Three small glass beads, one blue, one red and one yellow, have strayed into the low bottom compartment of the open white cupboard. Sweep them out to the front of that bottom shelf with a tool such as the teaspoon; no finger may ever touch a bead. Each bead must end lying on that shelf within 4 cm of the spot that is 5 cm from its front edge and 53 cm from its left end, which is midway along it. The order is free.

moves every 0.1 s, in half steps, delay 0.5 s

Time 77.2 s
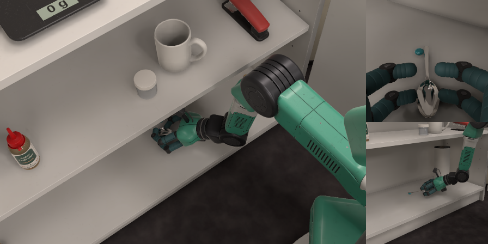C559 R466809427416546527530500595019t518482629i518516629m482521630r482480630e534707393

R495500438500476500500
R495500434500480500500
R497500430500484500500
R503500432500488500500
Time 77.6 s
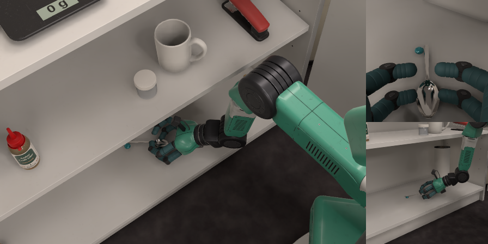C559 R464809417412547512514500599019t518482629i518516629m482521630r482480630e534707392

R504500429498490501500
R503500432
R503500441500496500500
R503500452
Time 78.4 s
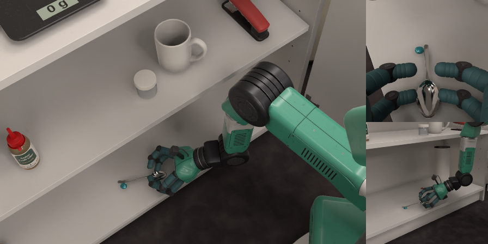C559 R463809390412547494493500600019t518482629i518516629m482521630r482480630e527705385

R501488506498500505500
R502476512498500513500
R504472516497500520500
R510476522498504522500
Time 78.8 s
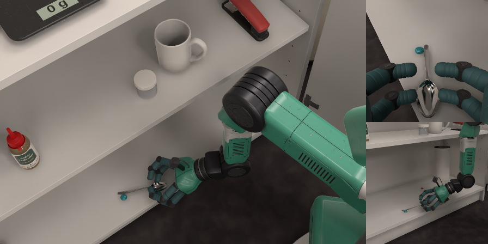C559 R463809385412547494492499600019t518482629i518516629m482521630r482480630e526704383

R522486552499512514500
R533494583500520504500
R539500602500524500500
R543502604500524500500
R544502606500526500500
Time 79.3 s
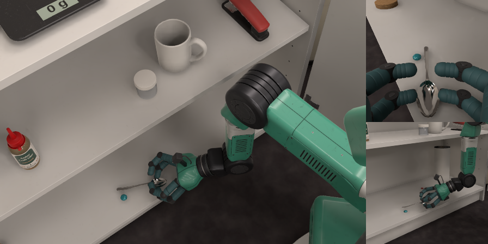C559 R464804387408538493493500600019t518482629i518516629m482521630r482480630e528705387

R544502606500526500500
R543502604500526500500
R544502606500526500500
R541500601500526500500
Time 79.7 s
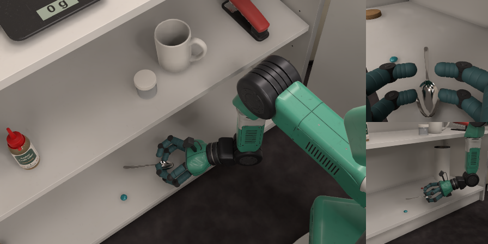C559 R471803404406534506506500600019t518482629i518516629m482521630r482480630e537706395

R539500593500524500500
R531498575502520499500
R522500554502514499500
R510500526500508500500
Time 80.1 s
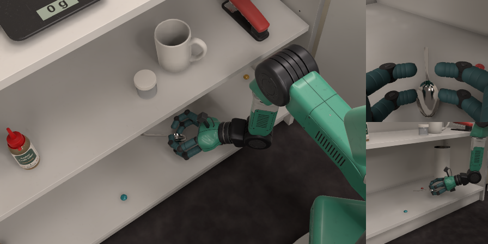C559 R480803427409534522524500597019t518482629i518516629m482521630r482480630e546708402

R505500509
hold
R500500500
hold
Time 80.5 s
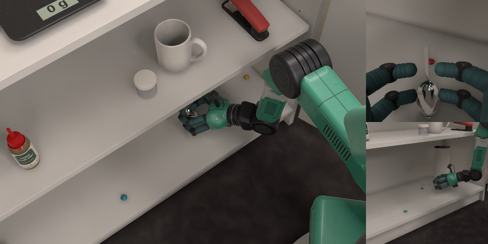C559 R487803444413534536538500592019t518482629i518516629m482521630r482480630e551709405

R497504502500502496500
R494512501497504490500
R492518502495504487500
R494520501492502486500
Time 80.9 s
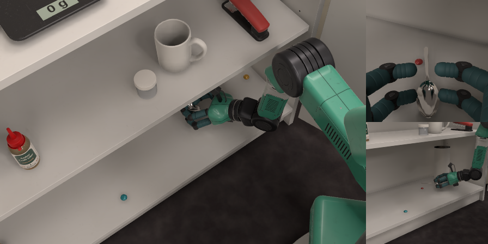C559 R488803446414534538540500592019t518482629i518516629m482521630r482480630e552709405

R492518491495500487500
R486514476497496490500
R480510456496490493500
R476502445498486497500
R474500437499484498500
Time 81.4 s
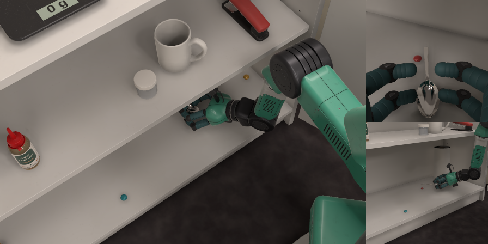C559 R487806447417541539542500591019t518482629i518516629m482521630r482480630e550708404

R475500436500484500500
R477500435500486500500
R479500434500488500500
R480500431500490500500
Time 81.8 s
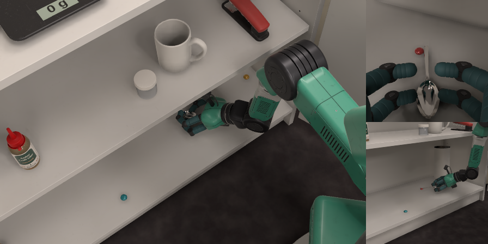C559 R484809441418547534538500592019t518482629i518516629m482521630r482480630e546706401

R482500432500492500500
R482500432
R483500434498496501500
R483500434498496501500
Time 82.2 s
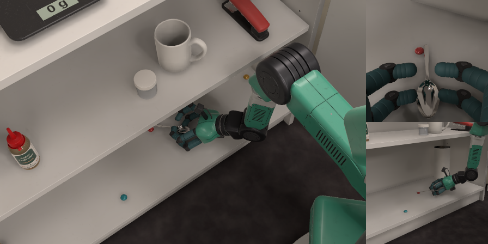C559 R479809427416547525529500596019t518482629i518516629m482521630r482480630e541705398

R485500433500496500500
R484500431500496500500
R484500431
R484500431500498500500
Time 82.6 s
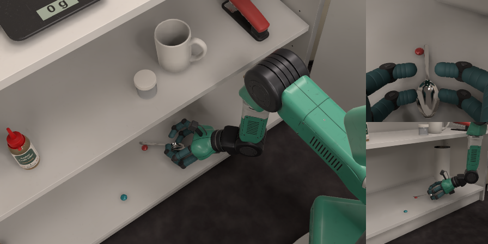C559 R475809413414547522524499597019t518482629i518516629m482521630r482480630e534704392

R486502430
R487500436
R490500446
R492500461
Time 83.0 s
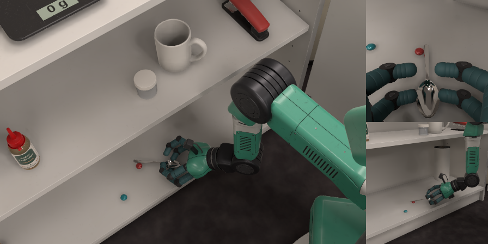C559 R472809400414547519522500598019t518482629i518516629m482521630r482480630e527703385

hold
hold
hold
R501488506501498506500
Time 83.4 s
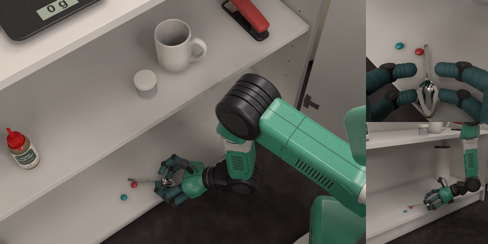C559 R469809386414547519521500598019t518482629i518516629m482521630r482480630e520703376

R503476510502500512500
R509472511504502519500
R515476514505506520500
R533486534503516514500
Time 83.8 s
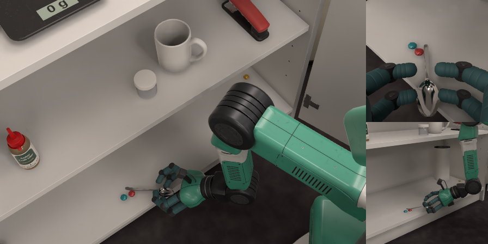C559 R468809382414547519521500598019t518482629i518516629m482521630r482480630e518704374

R553494557501528506500
R566498568501536502500
R571502573500538500500
R571502573500540500500
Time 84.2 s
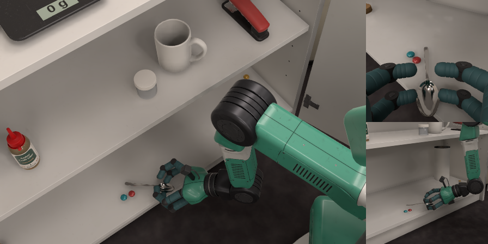C559 R470804385409537521522500597019t518482629i518516629m482521630r482480630e520705377

R572502574500540500500
R571500573500540500500
R571500573500540500500
R570500571499538498500
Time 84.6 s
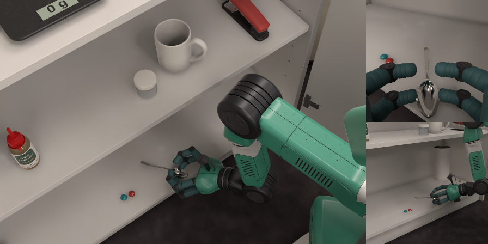C559 R482803398415534541543500590019t518482629i518516629m482521630r482480630e524707382

R571500573501538497500
R572500574502540499500
R573502572500540500500
R573500572500540500500
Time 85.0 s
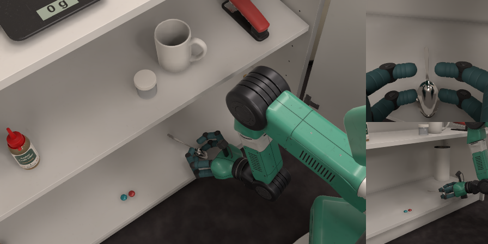C559 R497803414430534562566500575019t518482629i518516629m482521630r482480630e529708387

R573498572502540499500
R572500570502540499500
R572500570500540500500
R568500567500538500500
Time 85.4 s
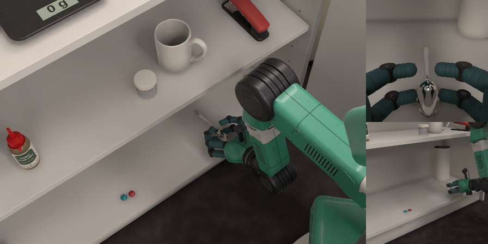C559 R513803429449535579584500555019t518482629i518516629m482521630r482480630e534707392

R562500561500534500500
R548500549500526500500
R535500533500518500500
R519500517500510500500
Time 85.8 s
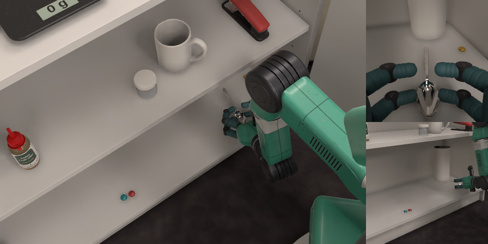C559 R528803444472534590596500529019t518482629i518516629m482521630r482480630e539707396

hold
hold
hold
R500508504495504498500
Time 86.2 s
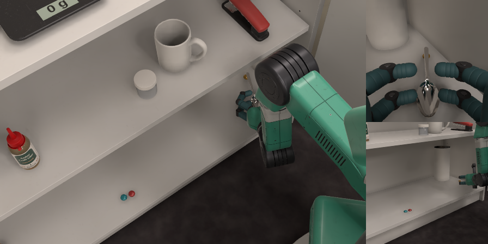C559 R539803454490534593599500511019t518482629i518516629m482521630r482480630e543706399

R499516507487506498500
R499520507484504500500
R497518504484500500500
R491516505488494500500
R486512508492488498500
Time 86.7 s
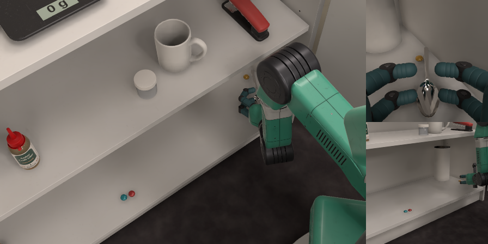C559 R540803455492535593600500509019t518482629i518516629m482521630r482480630e543706399

R483508510495482498500
R480502509497478499500
R481500506500476500500
R486500503500476500500
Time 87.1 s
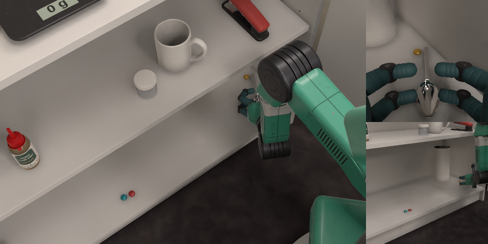C559 R540807456494544590600500507019t518482629i518516629m482521630r482480630e544704400

R488500500500476500500
R489500497500476500500
R491500496499476503500
R493500495498474501500
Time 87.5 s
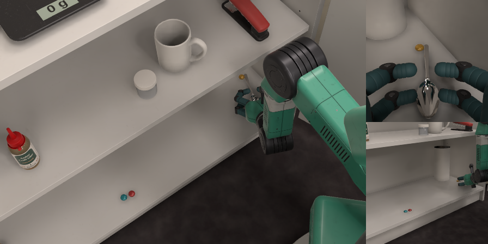C559 R536809458483547587598499520019t518482629i518516629m482521630r482480630e548704402

R490500494500474500500
R487500493500476500500
R483500494500476500500
R481500495500476500500
